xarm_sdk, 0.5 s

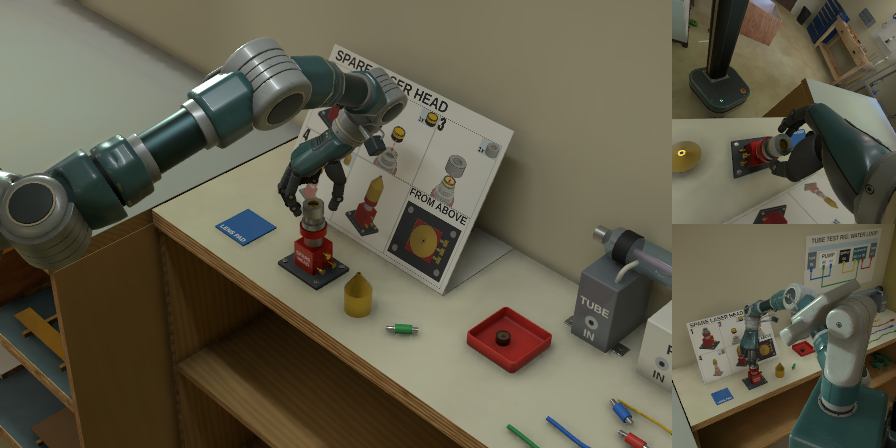R 514 -407 136, 2 0 -100, -34 94 -1, 45, tips 15 17 124, 24 76 125, 6 77 125, -10 40 66, -22 39 59. Base. Camera -966 -790 1222, 78 18 -59, 24 -97 1
arm.set_servo_cartesian([513.7, -406.8, 135.5, -179.7, 0.9, -160.1])
arm.set_gripper_position(396)
arm.move_thumb(14.8, 16.7, 124.1)
arm.move_index(24.1, 76.4, 125.3)
arm.move_middle(6.4, 76.6, 125.4)
arm.move_ring(-9.8, 40.0, 66.0)
arm.move_little(-21.5, 38.9, 59.4)
base.move(0.0, 0.0, 0.0)

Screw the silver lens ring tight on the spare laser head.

arm.set_servo_cartesian([514.8, -405.6, 135.1, -179.9, 0.9, -149.3])
arm.set_gripper_position(134)
arm.move_thumb(14.8, 24.3, 124.3)
arm.move_index(24.1, 67.5, 125.4)
arm.move_middle(6.4, 68.0, 124.8)
arm.move_ring(-9.8, 40.0, 66.1)
arm.move_little(-20.8, 38.8, 59.2)
